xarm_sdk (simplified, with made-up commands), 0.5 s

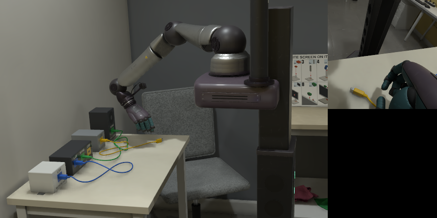R 456 -207 57, -18 -23 -96, -79 61 0, 5, tips 17 32 107, 18 61 108, 6 43 74, -10 40 66, -21 39 60. Base. Camera -227 1430 615, 34 -91 -25, -94 -33 -5
arm.set_servo_cartesian([455.7, -206.6, 57.3, -179.9, -16.9, -127.6])
arm.set_gripper_position(45)
arm.move_thumb(17.4, 32.2, 106.7)
arm.move_index(18.3, 61.0, 108.1)
arm.move_middle(6.2, 43.5, 74.4)
arm.move_ring(-9.9, 40.3, 66.2)
arm.move_little(-21.4, 39.3, 59.6)
base.move(0.0, 0.0, 0.0)

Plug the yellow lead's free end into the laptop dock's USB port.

arm.set_servo_cartesian([452.6, -210.1, 46.2, -180.0, -16.9, -130.9])
arm.set_gripper_position(46)
arm.move_thumb(17.5, 32.1, 106.8)
arm.move_index(18.3, 61.1, 108.2)
arm.move_middle(6.2, 43.5, 74.5)
arm.move_ring(-9.9, 40.3, 66.3)
arm.move_little(-20.6, 39.5, 59.0)
